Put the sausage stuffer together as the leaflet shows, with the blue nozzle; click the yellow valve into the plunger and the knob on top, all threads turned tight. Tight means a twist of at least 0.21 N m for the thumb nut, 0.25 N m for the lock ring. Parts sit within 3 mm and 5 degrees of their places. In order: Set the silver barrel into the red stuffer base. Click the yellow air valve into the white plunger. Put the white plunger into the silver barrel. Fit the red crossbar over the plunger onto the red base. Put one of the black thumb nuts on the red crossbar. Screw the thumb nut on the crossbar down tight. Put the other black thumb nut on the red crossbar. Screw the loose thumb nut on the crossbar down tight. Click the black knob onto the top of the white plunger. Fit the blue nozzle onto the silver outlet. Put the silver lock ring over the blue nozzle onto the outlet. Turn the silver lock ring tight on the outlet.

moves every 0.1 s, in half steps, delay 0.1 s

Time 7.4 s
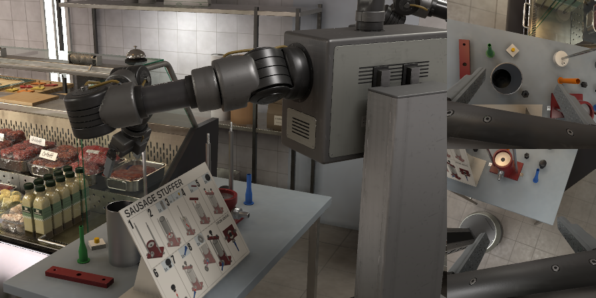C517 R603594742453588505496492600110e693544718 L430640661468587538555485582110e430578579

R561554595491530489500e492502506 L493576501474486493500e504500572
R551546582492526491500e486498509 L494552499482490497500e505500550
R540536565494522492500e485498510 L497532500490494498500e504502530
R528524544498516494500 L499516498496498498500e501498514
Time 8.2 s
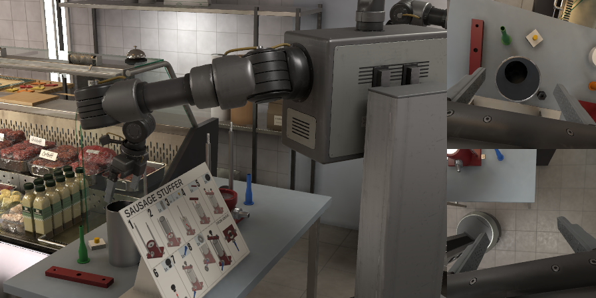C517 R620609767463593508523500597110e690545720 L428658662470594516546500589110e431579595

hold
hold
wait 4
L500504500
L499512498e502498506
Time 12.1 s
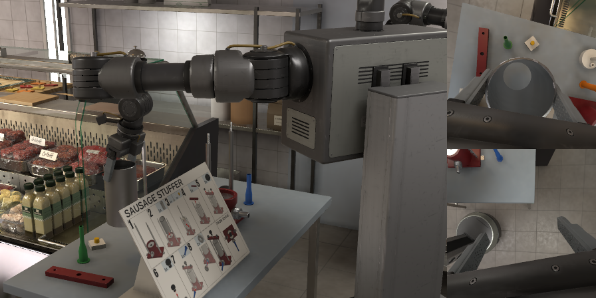C517 R619608767463593509524500597110e691545720 L427643662471594515546500589088e429563597

L500496500
hold
L502492499
L502486499
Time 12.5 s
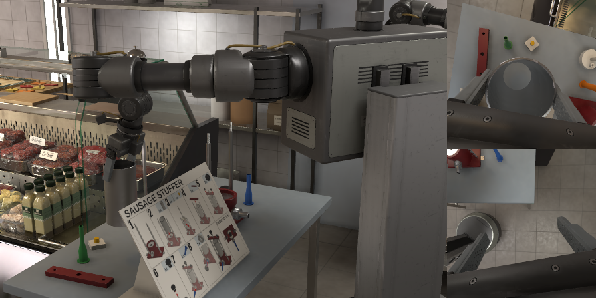C517 R619608767463593509524500597110e690545720 L427643662471594515546500589088e429562597

L502474499e503480503
R502500499 L503452500e501456504
L503428500e503436503
L503402500e506420501
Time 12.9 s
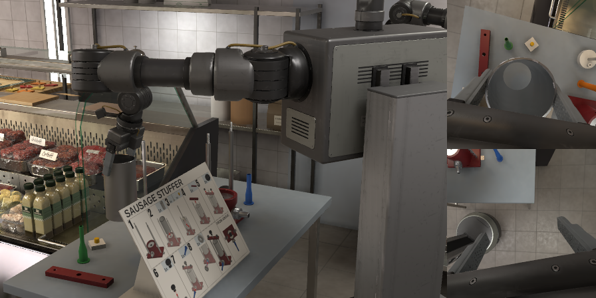C517 R619608767463593509524500597110e691545720 L427638662471594515546500589088e429559597

L503382500e510402497
L503370500e517390492
L502366499e525384490
L502362499e534378488
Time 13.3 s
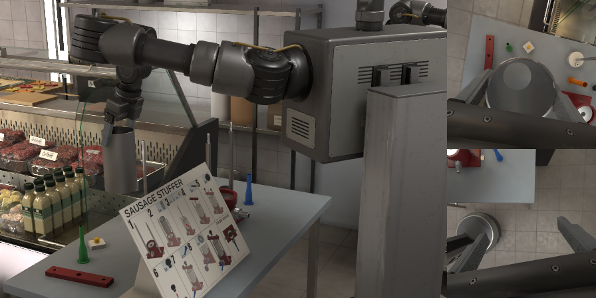C517 R619608767463593509524500597110e690545720 L427619662471595514546500589088e431541596

L503364500e542378489
L513376507e546390496
L525390515e548406508
L544414532e545424528
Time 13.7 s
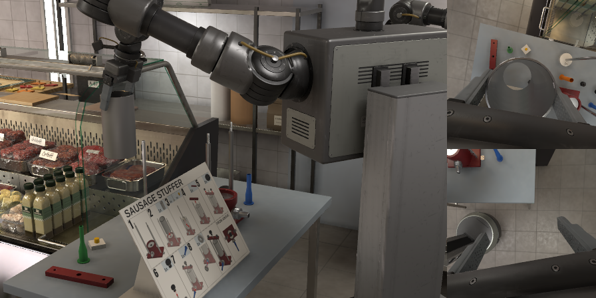C517 R619608767463593509524500597110e690545720 L428591663471595514546500589088e438518594

L562438545e551430544
L585464560e556440566
L598482567e556456578
L606492574e555470590
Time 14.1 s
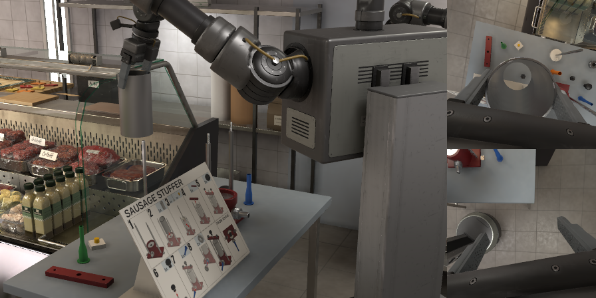C517 R619608767463593509524500597110e690545720 L438581670471594515545500589088e448504602

L609494574e560476593
L610496576e566480594
L609498574e570484593
L609496574e576488590
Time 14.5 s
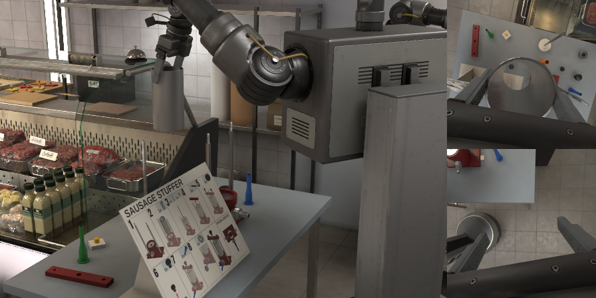C517 R619608767463593509524500597110e690545720 L462581687471594514545501589088e460499620

L610496576e582492588
L612496574e594492581
L610496573e606486574
L606498571e607494568
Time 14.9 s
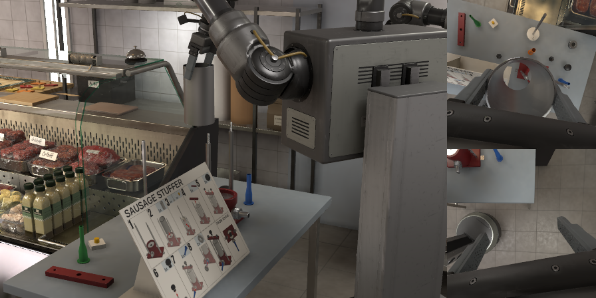C517 R619608767463593509524500597110e690545720 L481581700471595514545501589088e476497637

L599502569e598506564
L589520559e582524563
L573540549e564534556
L548566533e536546551
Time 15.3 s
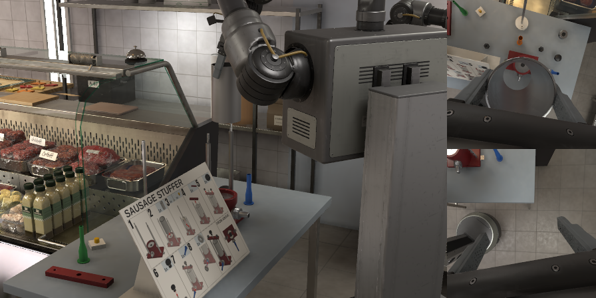C517 R620608767463593509524500597110e690545720 L503584715470594514545501589088e495498651

L529588520
L511608507
L503620500
L499626496
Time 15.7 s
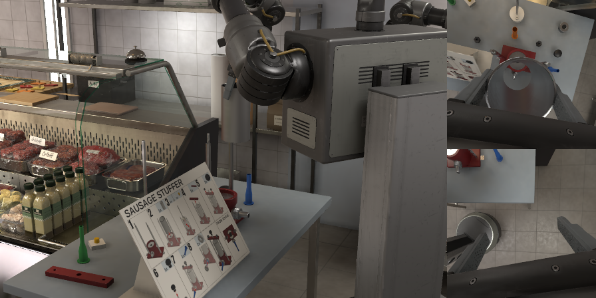C517 R620608767463593509524500597110e690545720 L508603720470594515545500589088e499509661

L499628496
L496624498
L491618502
L478600508
